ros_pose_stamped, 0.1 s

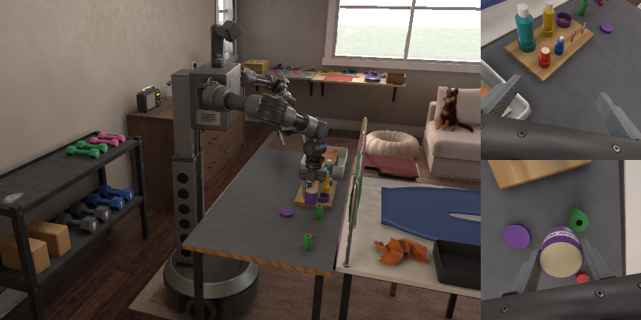R 542 -366 123, 0 0 -100, 99 -15 0, 53. L 434 113 179, 32 -71 -63, -91 -41 0, 107. Base. Camera 524 -2008 906, -16 92 -36, 98 18 1
right_pose: {position: {x: 0.5415, y: -0.3659, z: 0.1229}, orientation: {x: 0.757, y: 0.654, z: -0.001, w: 0.001}}
right_gripper: {position: 0.0533}
left_pose: {position: {x: 0.4341, y: 0.1125, z: 0.1792}, orientation: {x: 0.758, y: -0.492, z: 0.360, w: 0.232}}
left_gripper: {position: 0.1074}
base: {forward: 0.0000, left: 0.0000, turn_left: 0.000}

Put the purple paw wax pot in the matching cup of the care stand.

right_pose: {position: {x: 0.5609, y: -0.3218, z: 0.1249}, orientation: {x: 0.756, y: 0.654, z: 0.000, w: 0.001}}
right_gripper: {position: 0.0475}
left_pose: {position: {x: 0.4342, y: 0.1127, z: 0.1791}, orientation: {x: 0.758, y: -0.492, z: 0.360, w: 0.232}}
base: {forward: 0.0001, left: 0.0000, turn_left: 0.000}
